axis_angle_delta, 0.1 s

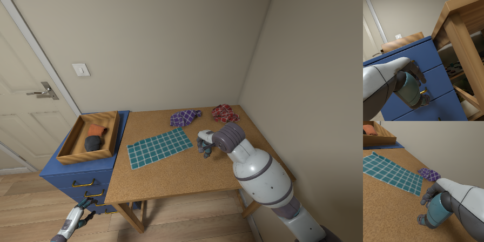R 573 -164 933, 0 0 -100, 99 16 0, 31, tips 21 33 153, 30 84 155, 6 84 154. L 478 479 602, 61 -25 -76, -77 4 -63, 37, tips 21 -29 153, 30 -87 154, 6 -87 154. Base. Head -6 41. Camera 165 -8 1508, 75 -8 -66, -10 -99 0

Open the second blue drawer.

right position: 0.0 0.0 -0.1; rotation: -0.30 0.95 0.03 0.1; gripper: 3.1; thumb: 0.0 0.1 0.0; index: 0.0 0.0 0.0; middle: 0.0 0.0 0.0
left position: 0.3 1.1 0.3; rotation: 0.35 -0.83 0.43 6.9; thumb: 0.0 -0.1 0.0; index: 0.0 0.1 0.0; middle: 0.0 0.0 0.0
base: 0.0 0.0 0.0
